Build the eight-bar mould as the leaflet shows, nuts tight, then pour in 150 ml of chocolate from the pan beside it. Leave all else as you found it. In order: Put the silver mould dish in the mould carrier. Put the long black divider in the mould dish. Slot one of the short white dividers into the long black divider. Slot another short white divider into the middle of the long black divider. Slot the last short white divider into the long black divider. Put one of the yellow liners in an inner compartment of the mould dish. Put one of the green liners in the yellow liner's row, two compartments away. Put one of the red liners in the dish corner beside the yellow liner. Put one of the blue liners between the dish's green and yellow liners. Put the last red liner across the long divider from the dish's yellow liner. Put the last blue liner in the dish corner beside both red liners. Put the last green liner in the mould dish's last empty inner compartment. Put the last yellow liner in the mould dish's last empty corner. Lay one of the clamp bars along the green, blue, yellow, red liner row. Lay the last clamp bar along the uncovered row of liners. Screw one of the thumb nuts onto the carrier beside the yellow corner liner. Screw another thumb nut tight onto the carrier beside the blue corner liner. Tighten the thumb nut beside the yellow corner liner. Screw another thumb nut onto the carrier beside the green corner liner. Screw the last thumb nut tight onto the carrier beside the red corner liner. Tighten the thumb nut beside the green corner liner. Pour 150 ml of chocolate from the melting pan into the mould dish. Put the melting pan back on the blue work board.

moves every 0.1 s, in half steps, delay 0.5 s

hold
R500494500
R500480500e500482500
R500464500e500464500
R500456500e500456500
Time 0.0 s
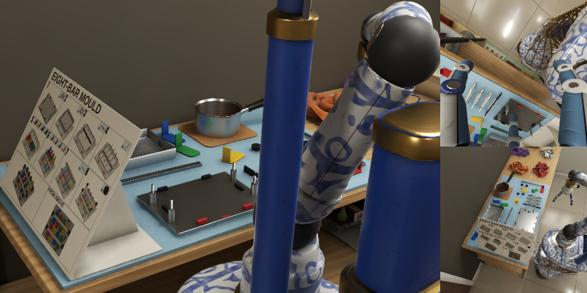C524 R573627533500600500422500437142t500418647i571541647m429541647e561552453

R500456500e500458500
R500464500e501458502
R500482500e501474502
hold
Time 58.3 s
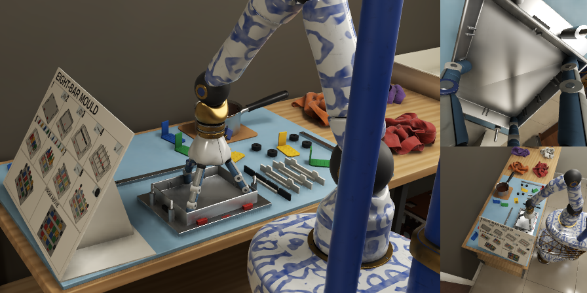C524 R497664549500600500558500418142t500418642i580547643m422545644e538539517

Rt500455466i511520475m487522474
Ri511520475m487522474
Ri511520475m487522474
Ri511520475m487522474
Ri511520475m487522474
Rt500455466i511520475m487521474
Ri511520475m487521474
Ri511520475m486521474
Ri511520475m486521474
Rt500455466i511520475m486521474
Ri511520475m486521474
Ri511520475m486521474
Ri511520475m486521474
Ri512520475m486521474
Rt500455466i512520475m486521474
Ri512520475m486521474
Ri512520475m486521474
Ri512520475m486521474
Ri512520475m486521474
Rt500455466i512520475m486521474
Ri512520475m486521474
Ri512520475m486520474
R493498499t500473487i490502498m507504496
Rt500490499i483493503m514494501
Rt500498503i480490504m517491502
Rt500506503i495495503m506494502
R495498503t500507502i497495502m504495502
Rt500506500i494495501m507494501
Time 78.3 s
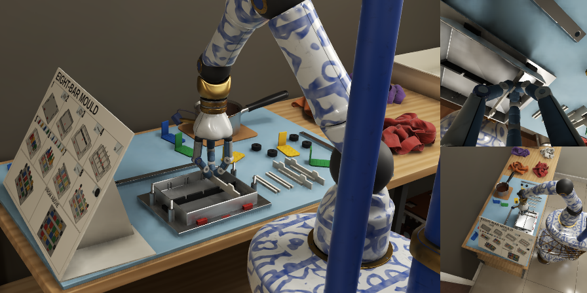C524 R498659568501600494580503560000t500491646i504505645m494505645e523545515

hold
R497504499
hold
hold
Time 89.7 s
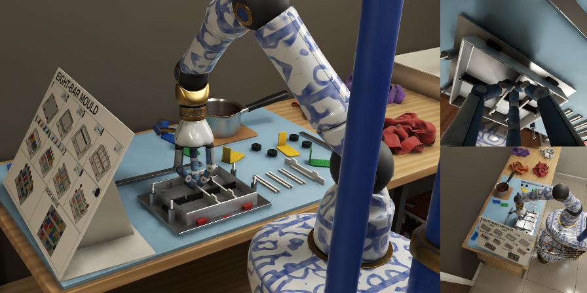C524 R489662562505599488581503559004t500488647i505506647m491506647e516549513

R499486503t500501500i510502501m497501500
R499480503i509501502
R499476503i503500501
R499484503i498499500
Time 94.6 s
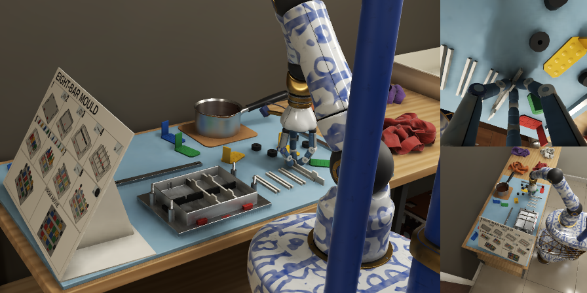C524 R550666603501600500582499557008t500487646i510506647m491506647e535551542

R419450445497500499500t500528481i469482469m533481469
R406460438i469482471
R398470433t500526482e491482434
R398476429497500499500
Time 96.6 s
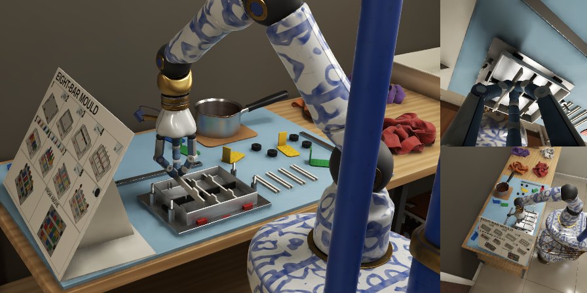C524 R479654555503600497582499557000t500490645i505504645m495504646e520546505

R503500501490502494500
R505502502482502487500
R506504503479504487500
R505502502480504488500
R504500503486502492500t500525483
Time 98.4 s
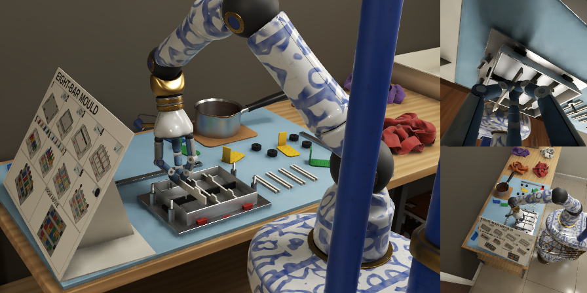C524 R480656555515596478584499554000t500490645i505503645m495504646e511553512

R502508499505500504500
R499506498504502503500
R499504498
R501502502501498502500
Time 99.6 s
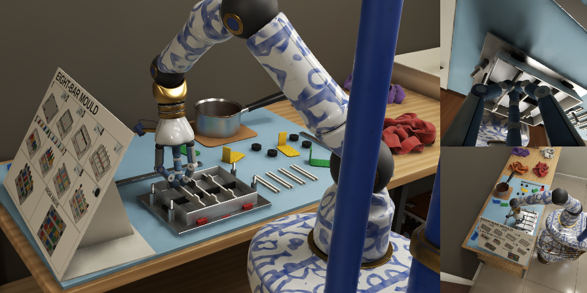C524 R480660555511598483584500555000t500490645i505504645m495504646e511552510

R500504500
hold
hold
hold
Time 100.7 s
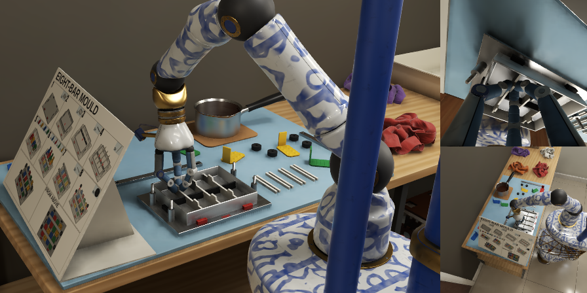C524 R480662555511598484584499554001t500489646i506504646m495504646e510553510

Ri502501500m497501500
R498492501t500499500i502501500
R498486501t500502500i502500500m499500500
R497480504t500503500
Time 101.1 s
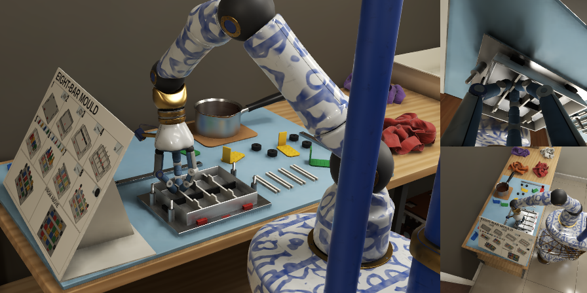C524 R480662555511598484584499554005t500487646i508506646m493506646e510553510

R498476505t500501500i503501500m497501500
R499484503i503501501
R500494500t500498501m496501501
Ri502501501
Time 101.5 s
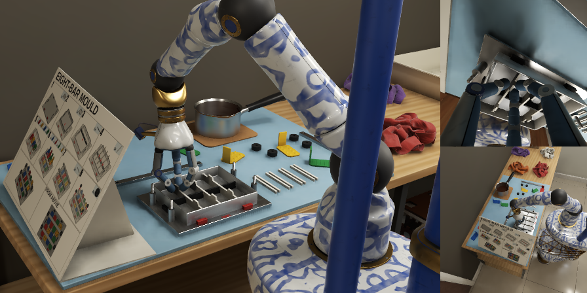C524 R479661555511598484584499554010t500485646i510507645m490507646e511553510

hold
R501498502500498500500t500497500i503502500m497502500
R502490508499490503500t500491500i508505500m493504500
R506480515498476505500t500487500i511507500m489506500
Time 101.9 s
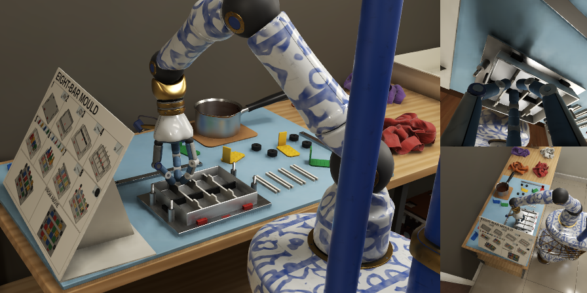C524 R479657556511598484584499554014t500485646i513507646m487508646e512552510

R515478526498448508500
R520480535495424512500m494504500
R522482540494412515500m497502500
R524484544496408514500
R524486544496406514500i501500500
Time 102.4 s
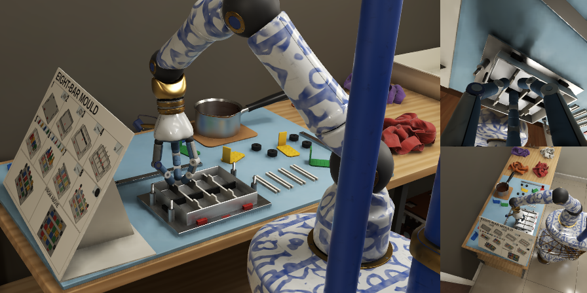C524 R479656557510598484581501559024t500479647i517510646m483510646e514551511

R524488544496406514500
R527488544498406513500e523494524
R526490543497408511500
R526492543499406510500
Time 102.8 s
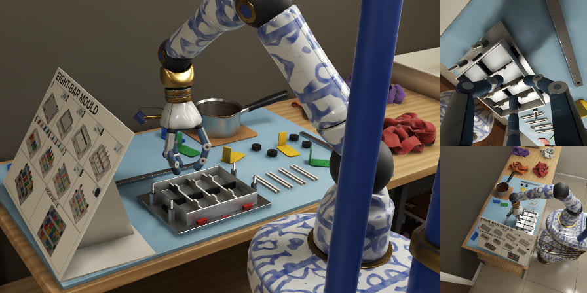C524 R484652565509599487535509593041t500471647i524515646m475514647e520548517

R527492544499406510500
R528492542499406510500
R526492543500406509500
R527494544501406506500
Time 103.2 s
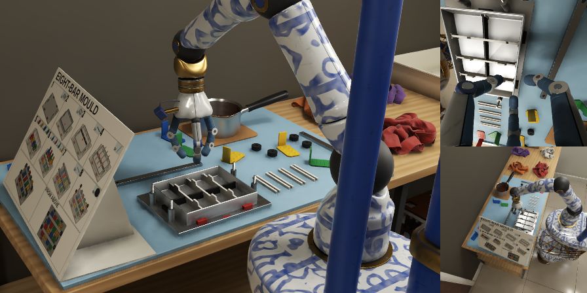C524 R489649575507599490464512593042t500471647i525515646m475515647e525546523

R526496543501406506500
R526496543501406506500
R527496544501406506500
R527500544502406503500
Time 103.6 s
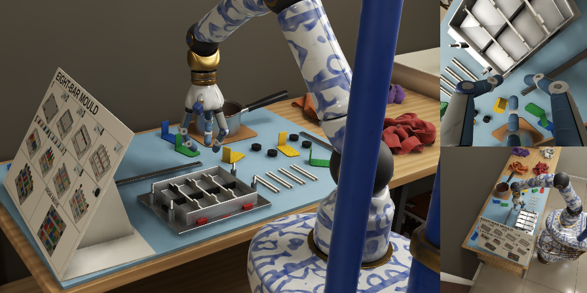C524 R495648584505600493412507546042t500471647i525515646m475515647e531545529

R528502542504408503500
R523506537504418503500
R519510530502434503500e510506517
R512520518501462502500
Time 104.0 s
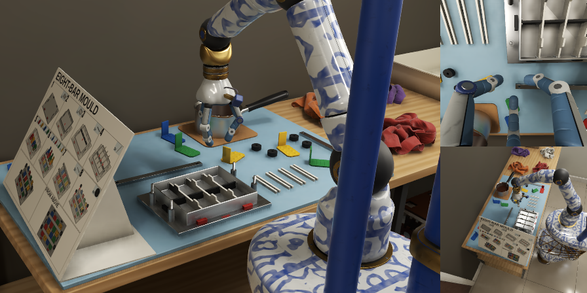C524 R501647594503600496403502476042t500471647i525515646m475515647e537546535

R506526510502486499500
R502516503
hold
hold
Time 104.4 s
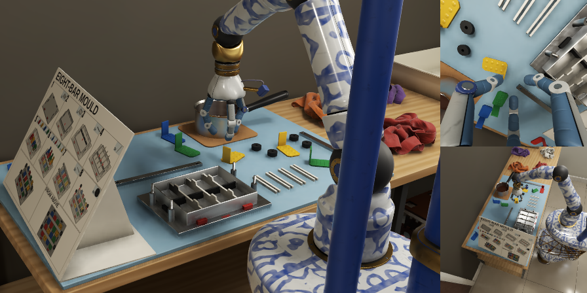C524 R506648603501600499437500423042t500471647i525515646m475515647e540547540

R500500500
hold
hold
R497514502t500503500i498499500m502499500
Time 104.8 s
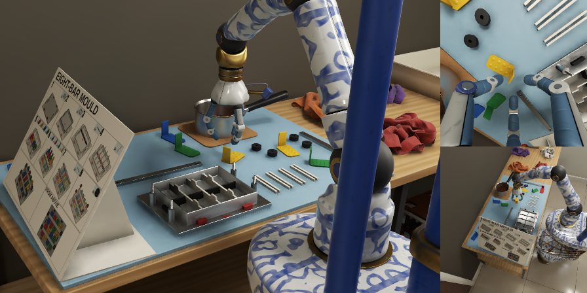C524 R507652605501600500446500416042t500471647i525515646m475515647e540548541

R495528503t500505500i496498500m504497500
R493532504t500505500
R495528503501498502500t500505500i496498500m504497500
R497524502t500505500i496498500m505498500
R498518501t500505500i496498500m505498500
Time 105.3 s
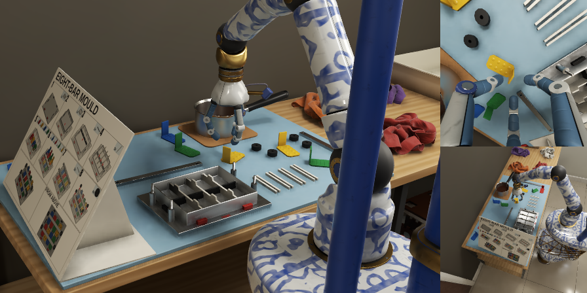C524 R507652605501600500446501416042t500471647i525515646m475515647e539549542

R500512500t500505500i496498500m505498500
R500508500t500505500i496497500m505497500
Rt500505500i496497500m504497500
Rt500505500i496497500m505497500
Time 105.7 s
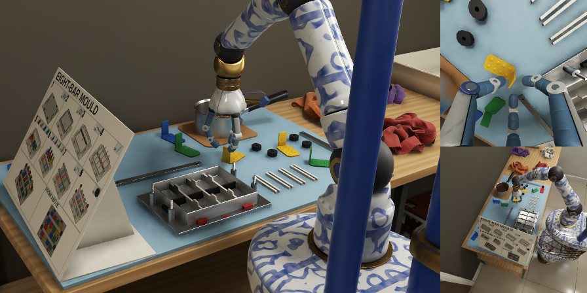C524 R506659605501600500447500415031t500477647i521512646m479512647e538551545

Rt500505500i496498500m505497500
Rt500505500i496498500m505497500
Rt500505500i496498500m505497500
R500500500t500501500i496497500m501499500
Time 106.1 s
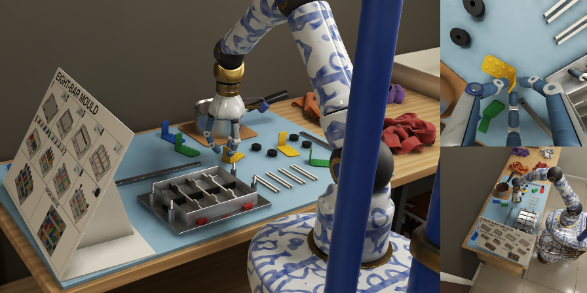C524 R506661605500600500447500415020t500483647i517510646m485509647e537552546

Rt500500499i495497500
R500498500i495497500
R500484500i494496499
R500466496499498498500i496497499m502499499
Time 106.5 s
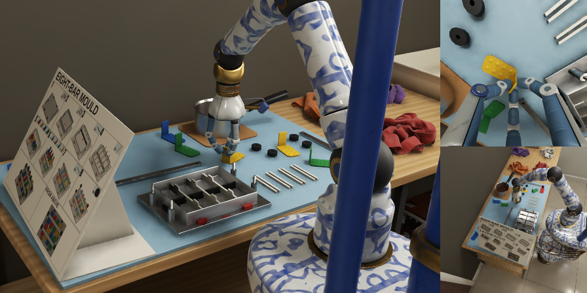C524 R506661605500600500447501415009t500489647i512507647m489506647e537552546

R497450474498488497500t500512494i487492491m515491491
R491440452498476492500t500522487i477486481m526484480
R489442426496464489500t500529480i470481470m532481471
R485450408494454485500t500528481
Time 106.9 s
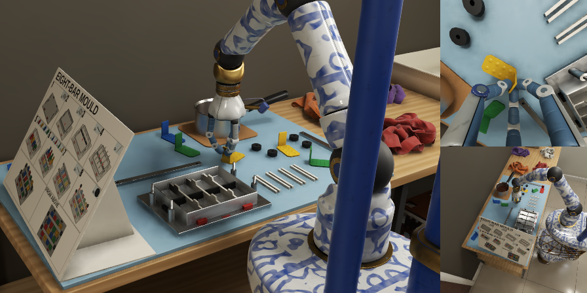C524 R506661605500600500447500415007t500488647i509506648m490506647e538552545

R484460397491450484500t500526482i470482471
R483466392489450485500
R483472392488450486500
R482476391487450485500
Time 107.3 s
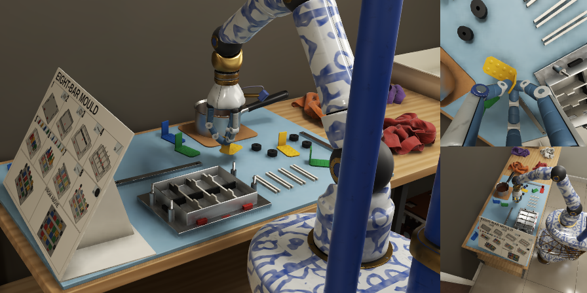C524 R505649598504600500458502409000t500490646i505504646m494504645e540545536

R481482389485452485500
R481488389483452486500
R483496392483452486500
R484504397483456486500
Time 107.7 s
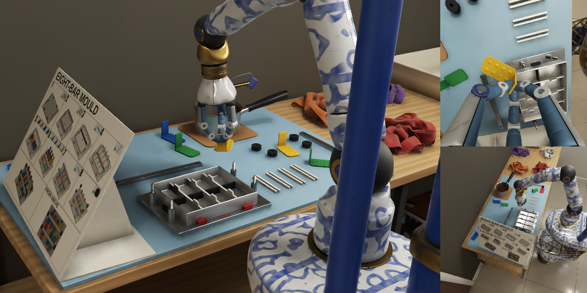C524 R501641576515599498494499400000t500490645i505504646m495504645e543539524

R487518416484466488500
R490532441487476493500
R494536469
R498530488497496499500
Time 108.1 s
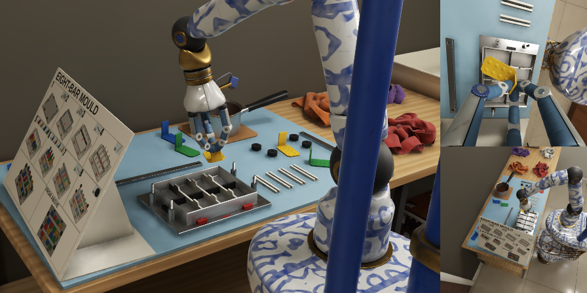C524 R498637552526597496530488405000t500490645i505504646m495504645e543537517

R501516497
R500506500
hold
hold
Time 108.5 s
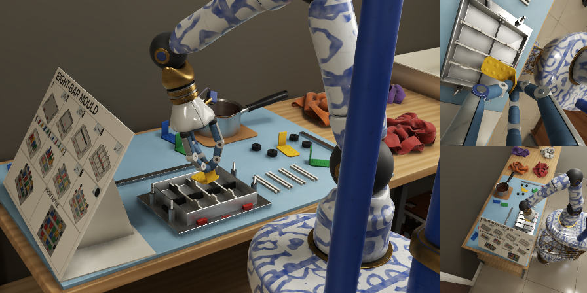C524 R495642536533594494550477417000t500490645i505504646m495504645e539539517

hold
R501506497501502497500
R502514495
R502518495501500497500
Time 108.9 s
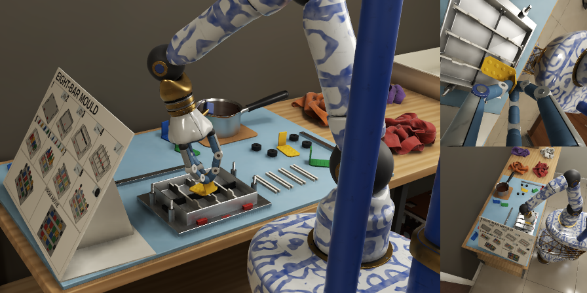C524 R495645535534594494551476417000t500490645i505504646m495504645e537539517

R501518497
R500516500
R500512500t500525483
R496508497
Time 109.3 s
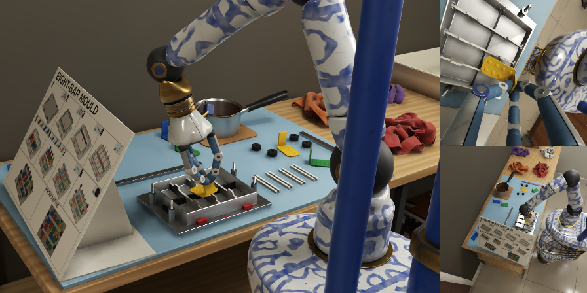C524 R495647534535594494549476416000t500490645i505504646m495504645e536540518

R494508497
R492506502
R494506506
R499510503501500506500
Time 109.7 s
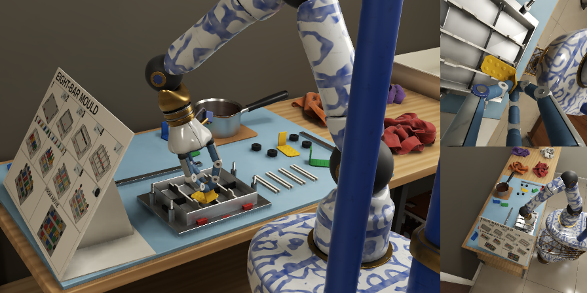C524 R496650534536593494550476417000t500491645i504504646m494504645e534541519

R503512498505498513500
R511516496507496521500
R514518497507496528500
R518520499505496534500
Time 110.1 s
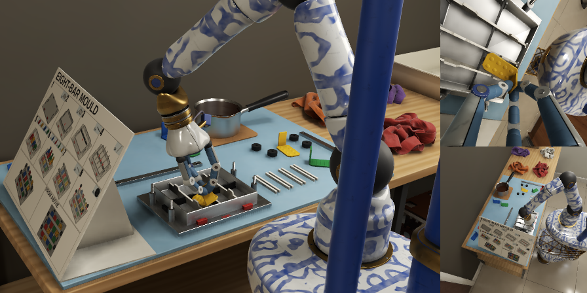C524 R494652534536593494549476416000t500491645i504505646m494504645e533542520

R519520501501496534500
R514518504501498527500
R508512502500500516500t500524484
R503510501499500507500
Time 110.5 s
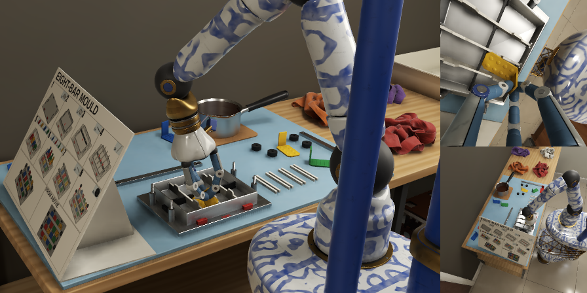C524 R496655533523597499554487417000t500492645i504505645m494505645e539538516

R500510500
hold
R499510498500500500500
hold
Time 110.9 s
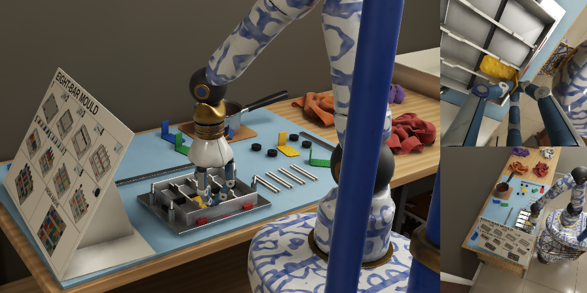C524 R499658534504600500556498417000t500492645i504505646m495505645e547535512

hold
Rt500513493i483489488m516489488
Rt500501500i499500500m501500500
Rt500499500i501500500m499500500
Rt500498500i501500500m499500500
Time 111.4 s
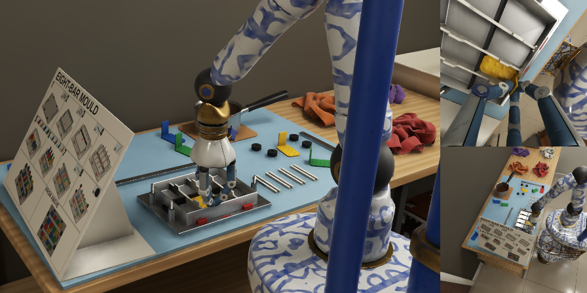C524 R499658534502600501556499417000t500492645i504505646m495505645e548535511

R500508500t500499499i501501500m498501500
Rt500498499i502501500
Rt500494500i509504501m493503501
Rt500492501i511504502m491503502
Ri512505502m489504502
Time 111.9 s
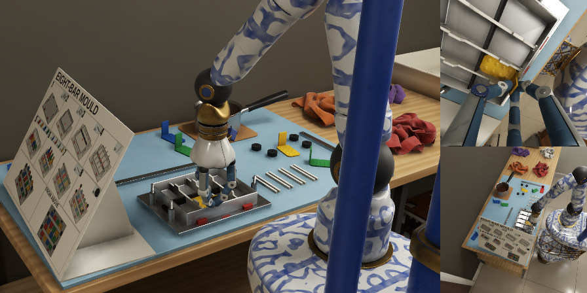C524 R499658534502600501556499417003t500489646i506506646m494506645e548535511

Rt500499501i512504503m489504504
Ri511504503m489504504
Rm490504504
Ri508503503m490504504
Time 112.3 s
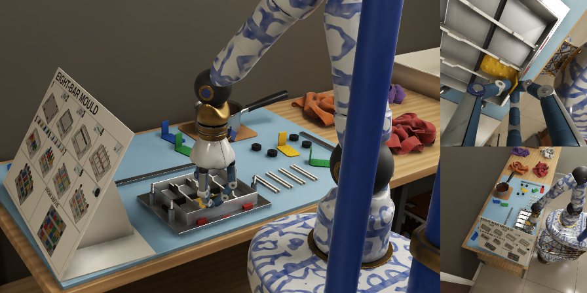C524 R499658534502600500556499417010t500483645i509507644m492507644e548535512

Ri506503503m490504504
Rm490504504
R503494501t500493500i512507503m482509504
R504474503t500489500i517510502m477512503
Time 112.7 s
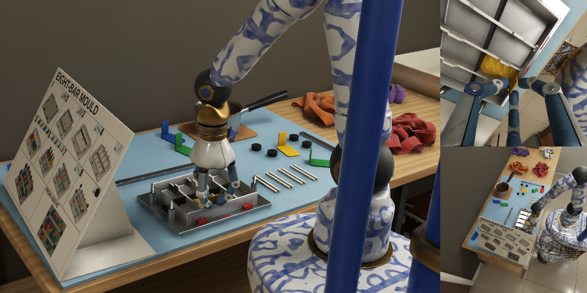C524 R499658534502600500556499417018t500482646i516509645m487508644e548535512

R513456515500514500500i507505500m484509501
R532450537503536501500i500501499m500501499
R552456560504556500500i495498499m507497499
R566464577505572502500m508497499
R575472589506582503500m505498499
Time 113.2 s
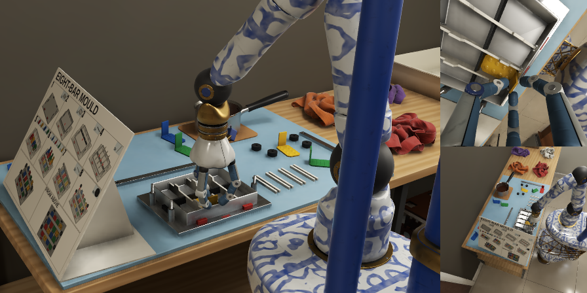C524 R499657534502600500556499417034t500479646i524513648m476512648e550535510

R580478593508586502500
R578482594508584502500
R578486594508584502500
R580490593506584503500
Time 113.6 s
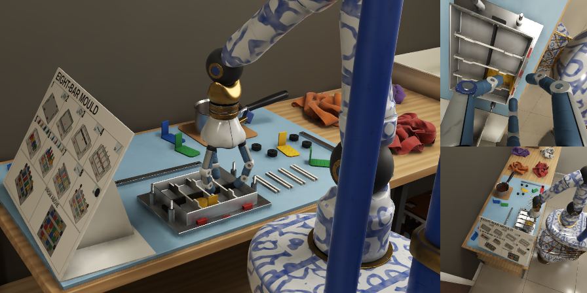C524 R507647544502600502528501404046t500471646i527515647m471516647e558533504

R580494593507584505500
R580498593508584507500
R580502593508584507500
R578506594508584507500
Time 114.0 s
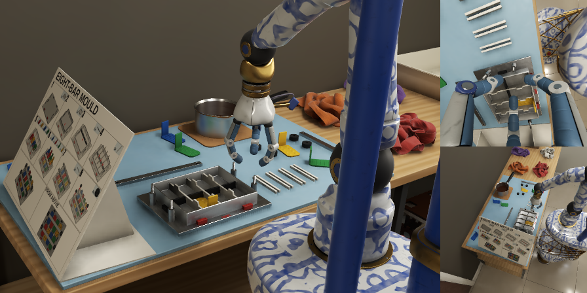C524 R524642564501600506465506406043t500471646i526515647m474515647e561533505

R577512592508584507500
R569522583507574508500
R553532566506556506500
R534536545505534504500
